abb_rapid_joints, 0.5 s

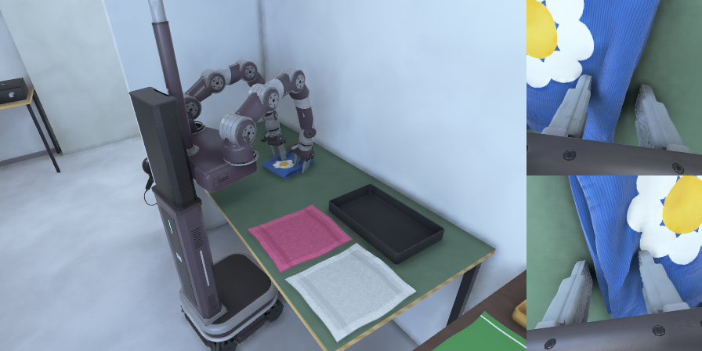R joints -7 62 7 94 44 21 -35, 470 -82 800, 0 25 -97, 1 97 25, 50. L joints -9 59 14 90 46 20 -34, 469 66 800, 1 -26 -97, 0 97 -26, 47. Torso joints 744. Base. Camera -533 -1103 1629, 51 68 -52, 77 -64 -7
T_ROB_R: MoveAbsJ [-7.1,62.2,6.7,94.3,44.4,20.7,-34.7], vmax, fine, tool0;
T_ROB_R: g_MoveTo 49.7;
T_ROB_L: MoveAbsJ [-9.1,58.8,13.5,90.3,45.8,20.5,-34.5], vmax, fine, tool0;
T_ROB_L: g_MoveTo 46.9;
Set_torso [743.8];
Set_base [0.0,0.0,0.0];

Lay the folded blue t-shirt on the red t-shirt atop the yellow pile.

T_ROB_R: MoveAbsJ [-9.0,63.0,7.0,93.1,46.3,20.6,-34.8], vmax, fine, tool0;
T_ROB_R: g_MoveTo 6.5;
T_ROB_L: MoveAbsJ [-11.2,59.8,13.4,89.2,46.5,20.2,-33.1], vmax, fine, tool0;
T_ROB_L: g_MoveTo 9.5;
Set_base [0.1,0.0,0.0];
